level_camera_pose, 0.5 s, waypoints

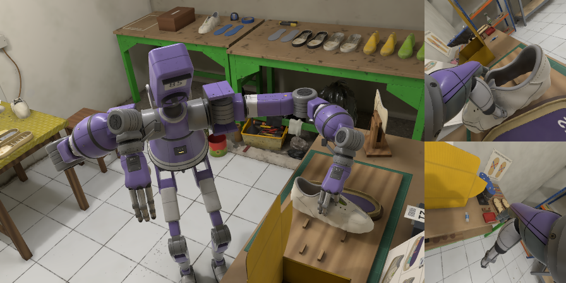R -251 694 758, 0 100 0, 22 0 -98, 96, tips 15 -12 123, 21 106 124, 4 106 125, -13 107 122. L 286 930 934, 0 100 0, 58 0 81, 80, tips 15 -2 124, 24 -95 125, 6 -98 125, -10 -42 56. Base. Camera 1032, -6 57 82, 99 11 0
R437673439500600500522500402096t500500500i500500500m500500500r500500500 L571733484500600500558500581080t500500500i500500500m500500500r500500500 B500500500

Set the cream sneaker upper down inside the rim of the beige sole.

R437673440 L584732506500600501553499584065t501483500i499509501m500507501
